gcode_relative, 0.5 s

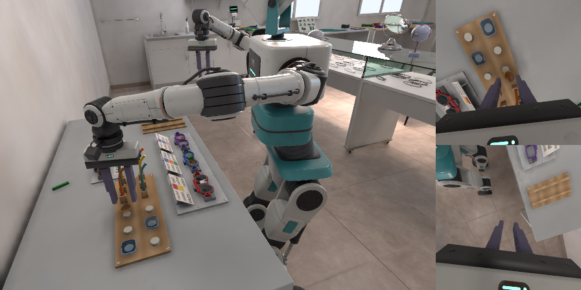R 319 -370 220, 0 0 -100, 97 -23 0, 28. L 563 325 57, 0 0 -100, 100 5 0, 42. Base. Camera 318 915 534, -4 -88 -48, -100 6 -3

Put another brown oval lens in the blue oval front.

T2 G91 G1 X-11.4 Y6.9 Z-0.3 A0.1 B-0.2 C-27.0 S42.3
